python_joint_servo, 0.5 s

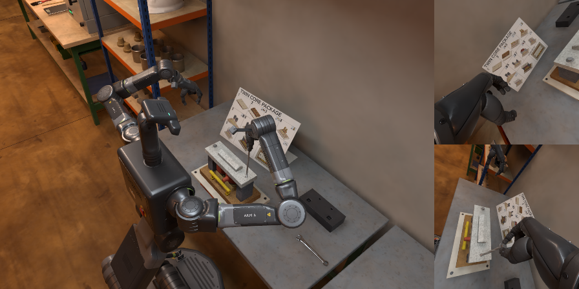R joints 91 38 -51 112 98 -89 15, 377 -71 1225, -2 2 -100, 47 88 1, 2, tips 15 33 124, 16 56 125, 7 45 63, -10 43 56, -22 42 51. L joints 95 90 -66 117 96 -78 11, 374 388 1166, 0 0 -100, -95 31 0, 47, tips 15 -16 125, 24 -78 126, 6 -77 126, -10 -40 66, -21 -39 60. Torso joints 340. Base. Camera -285 -828 2185, 40 60 -69, 83 -56 0
right.servo_j([1.597, 0.656, -0.894, 1.951, 1.702, -1.559, 0.269])
right.gripper.move(0.002)
right.move_thumb(0.015, 0.033, 0.124)
right.move_index(0.016, 0.056, 0.125)
right.move_middle(0.007, 0.045, 0.063)
right.move_ring(-0.010, 0.043, 0.056)
right.move_little(-0.022, 0.042, 0.051)
left.servo_j([1.656, 1.570, -1.156, 2.038, 1.674, -1.367, 0.190])
left.gripper.move(0.047)
left.move_thumb(0.015, -0.016, 0.125)
left.move_index(0.024, -0.078, 0.126)
left.move_middle(0.006, -0.077, 0.126)
left.move_ring(-0.010, -0.040, 0.066)
left.move_little(-0.021, -0.039, 0.060)
torso.move(0.340)
base.move(0.000, 0.000, 0.000)

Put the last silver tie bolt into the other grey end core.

right.servo_j([1.568, 0.666, -0.902, 1.977, 1.682, -1.539, 0.270])
right.gripper.move(0.000)
right.move_thumb(0.016, 0.046, 0.121)
right.move_index(0.018, 0.045, 0.121)
right.move_little(-0.021, 0.041, 0.052)
left.move_middle(0.006, -0.078, 0.126)
